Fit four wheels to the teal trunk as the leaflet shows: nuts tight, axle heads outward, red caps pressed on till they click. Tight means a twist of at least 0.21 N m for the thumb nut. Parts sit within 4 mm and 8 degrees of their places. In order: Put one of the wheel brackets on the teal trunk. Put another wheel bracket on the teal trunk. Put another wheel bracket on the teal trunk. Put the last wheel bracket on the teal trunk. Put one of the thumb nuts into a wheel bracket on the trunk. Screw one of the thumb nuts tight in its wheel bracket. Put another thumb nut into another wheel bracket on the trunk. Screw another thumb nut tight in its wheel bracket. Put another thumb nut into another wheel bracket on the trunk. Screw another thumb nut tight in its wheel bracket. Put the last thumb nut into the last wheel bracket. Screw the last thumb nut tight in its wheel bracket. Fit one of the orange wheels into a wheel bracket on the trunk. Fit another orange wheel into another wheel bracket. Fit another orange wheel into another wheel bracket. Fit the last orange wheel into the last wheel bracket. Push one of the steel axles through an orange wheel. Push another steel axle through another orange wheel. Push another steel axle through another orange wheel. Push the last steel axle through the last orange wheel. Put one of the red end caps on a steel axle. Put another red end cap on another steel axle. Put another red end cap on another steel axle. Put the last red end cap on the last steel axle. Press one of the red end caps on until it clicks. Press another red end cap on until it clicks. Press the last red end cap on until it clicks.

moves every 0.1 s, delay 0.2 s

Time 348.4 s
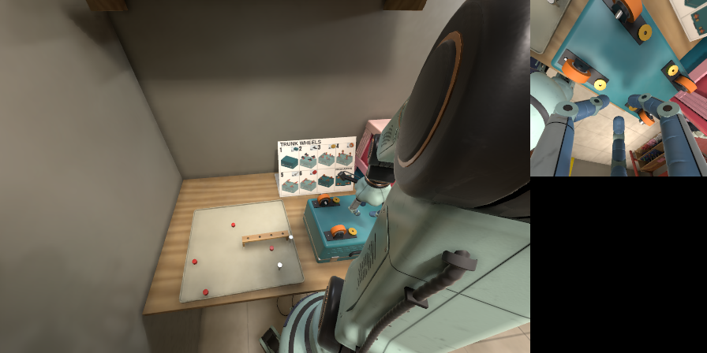C544 R579621334520598507592479534032t500476647i521512647m480512646e534510266

R452518488489488493500
R452521487488488492500
R453523485487489491500
R455524484487491490500
R457526483488495489500
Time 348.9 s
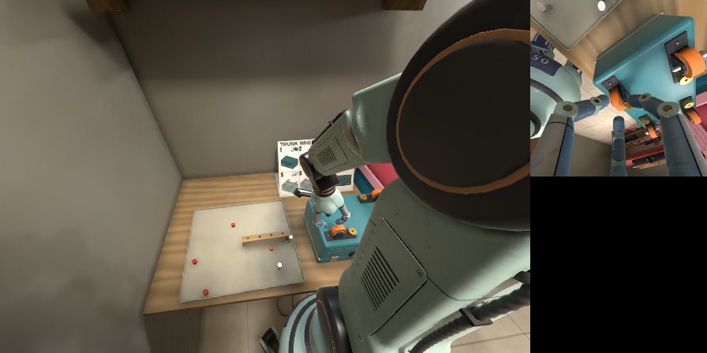C544 R552629328536593495577473557032t500476647i521512647m480512646e534511269

R458529482489498489500
R460531483489500488500
R461534483490503486500
R462537484492505486500
R466538486494506486500
